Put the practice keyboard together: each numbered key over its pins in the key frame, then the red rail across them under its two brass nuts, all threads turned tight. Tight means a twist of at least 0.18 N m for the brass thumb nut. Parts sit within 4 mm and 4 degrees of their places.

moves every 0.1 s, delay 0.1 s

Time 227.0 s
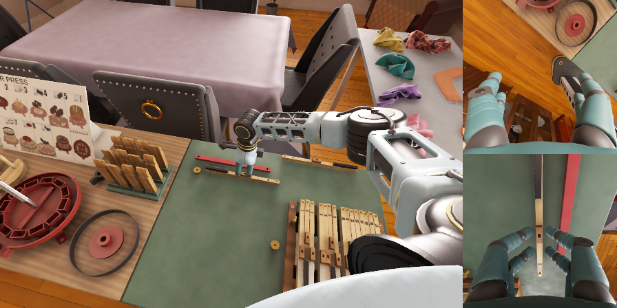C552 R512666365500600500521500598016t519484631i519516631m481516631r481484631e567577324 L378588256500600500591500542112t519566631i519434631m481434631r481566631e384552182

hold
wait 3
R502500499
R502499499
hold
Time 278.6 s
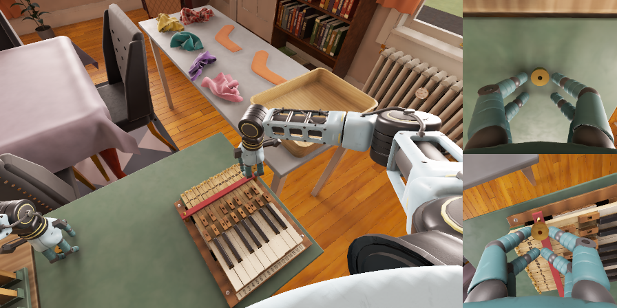C552 R514655357500600500531500405020t519482631i519518631m481508627r481493627e577576321 L375677303500600500445500583028t519520631i519476631m481476631r481524631e389573244

Lt500497500i500505500m500505500r500495500
Lt500498500i500505500m500505500r500495500
Li500505500m500505500r500495500
Lt500499499i500503499m500502499r500499499
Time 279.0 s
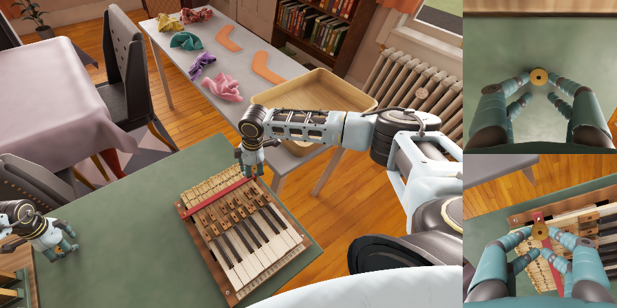C552 R514655357500600500531500405020t519482631i519518631m481508627r481493627e577576321 L375677303500600500445501583024t519518631i519478632m481482631r481519631e389573245

L500501499t500496498i500508497m500505498r500495498
Lt500493497i500513495m500510496r500491496
Lt500492497i500514495m500511496r500489496
Lt500492498
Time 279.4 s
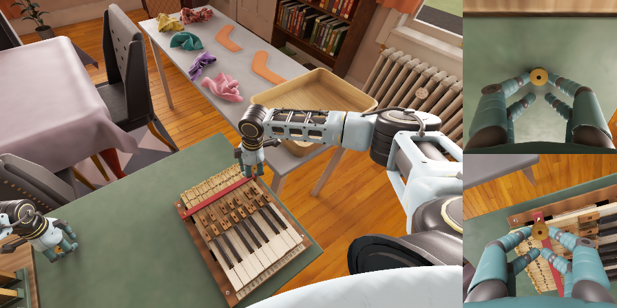C552 R514655357500600500531500405020t519482631i519518631m481508627r481493627e577576321 L375677303500600499445501583021t519517630i519480630m481489628r481512628e389574245

Lr500495499
hold
Lr500499500
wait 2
L501492498
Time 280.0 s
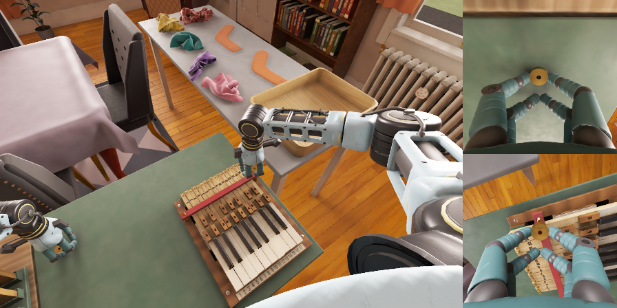C552 R514655357500600500531500405020t519482631i519518631m481508627r481493627e577576321 L375677303500600500445500583021t519517630i519480630m481493627r481508627e389573244

L501481499
L505465500500498500500t500494498i500511497m500499501r500502501
L513454503500495500500t500496499i500507499m500495502r500505502
L532452508500489500500t500495499i500508499m500496502r500504502
